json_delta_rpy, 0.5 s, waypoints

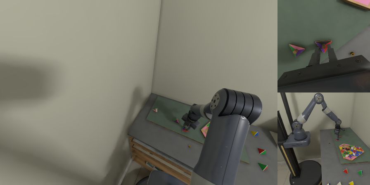R 538 20 51, -1 0 -100, -49 -87 1, 24. Base. Camera 17 191 768, 68 33 -66, 44 -90 0

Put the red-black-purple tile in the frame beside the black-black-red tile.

{"arm": {"position": {"x": -0.2, "y": 0.0, "z": -14.6}, "rotation": {"roll": 0.0, "pitch": -0.1, "yaw": 0.4}, "grip": 0.00}, "base": {"forward": 0.1, "left": 0.2, "turn_left": 0.0}}
